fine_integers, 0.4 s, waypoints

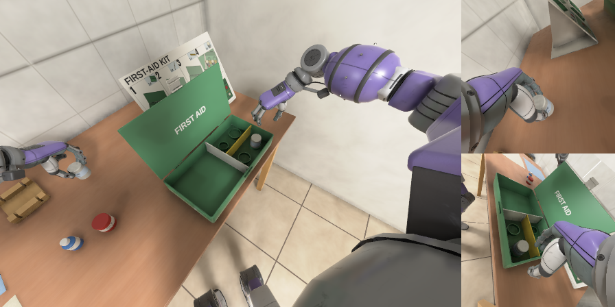R 487 -343 115, 10 -3 -99, 22 98 0, 49, tips 15 15 125, 24 78 126, 7 78 126, -10 40 66. L 582 295 88, 1 -2 -100, -86 51 -1, 33, tips 15 -21 124, 23 -69 125, 6 -70 125, -10 -42 56. Base. Head -25 55. Camera 134 -31 546, 52 -24 -82, -42 -91 0
48716,-34279,11527,3326,30164,-237,4874,1466,1464,12490,2369,7835,12585,654,7842,12554,-987,4023,6567,58185,29454,8786,15552,-27264,271,3340,1526,-2107,12437,2342,-6903,12525,563,-6991,12469,-1013,-4241,5645,0,0,0,-4374,9592

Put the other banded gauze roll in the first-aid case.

50038,-38255,12180,2804,31305,25,4861,1471,1473,12492,2366,7842,12584,657,7854,12555,-986,4023,6577,49187,25312,12034,14294,-27559,974,1866,1623,-3382,12216,2287,-6355,12399,646,-6485,12333,-1011,-4250,5628,0,28,2,-4351,9592
